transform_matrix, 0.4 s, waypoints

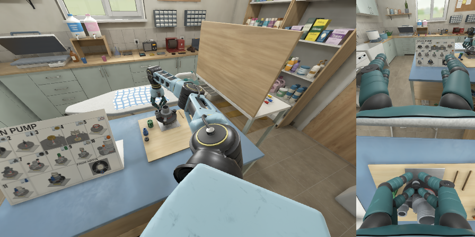R 474 -613 952, -1 1 -100, -68 -74 0, 9, tips 18 -13 131, 19 12 131, -19 13 129, -19 -11 129. L 367 366 1200, 78 -63 -7, -63 -77 -6, 112, tips 19 66 131, 19 -66 131, -19 -66 131, -19 66 131. Base. Head -65 42. Camera 84 -71 1423, 31 -68 -67, -91 -42 0
right matrix: 0.736 -0.677 -0.007 0.474 -0.677 -0.736 0.006 -0.613 -0.009 0.000 -1.000 0.952; gripper: 0.009; thumb: 0.018 -0.013 0.131; index: 0.019 0.012 0.131; middle: -0.019 0.013 0.129; ring: -0.019 -0.011 0.129
left matrix: 0.014 -0.631 0.776 0.367 -0.090 -0.774 -0.627 0.366 0.996 -0.062 -0.068 1.200; gripper: 0.112; thumb: 0.019 0.066 0.131; index: 0.019 -0.066 0.131; middle: -0.019 -0.066 0.131; ring: -0.019 0.066 0.131
base: 0.000 0.000 0.000
head: -1.141 0.736

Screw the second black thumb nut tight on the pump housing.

right matrix: 0.539 -0.842 0.000 0.469 -0.842 -0.539 0.001 -0.619 -0.001 -0.001 -1.000 0.938; index: 0.019 0.013 0.132; middle: -0.019 0.012 0.132; ring: -0.019 -0.014 0.132
left matrix: 0.015 -0.631 0.776 0.368 -0.094 -0.773 -0.627 0.364 0.995 -0.064 -0.070 1.201
